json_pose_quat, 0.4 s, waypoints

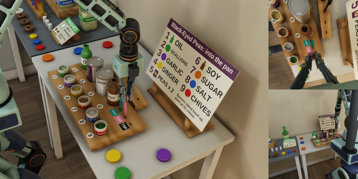R 477 -177 146, 0 0 -100, 100 -1 0, 12. Base. Camera 21 -940 951, 41 64 -65, 86 -50 5
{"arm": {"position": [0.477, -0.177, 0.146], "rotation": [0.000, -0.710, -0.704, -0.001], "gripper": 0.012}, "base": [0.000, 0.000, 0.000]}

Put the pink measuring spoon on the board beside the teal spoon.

{"arm": {"position": [0.478, -0.177, 0.131], "rotation": [0.000, -0.713, -0.701, -0.001], "gripper": 0.007}}
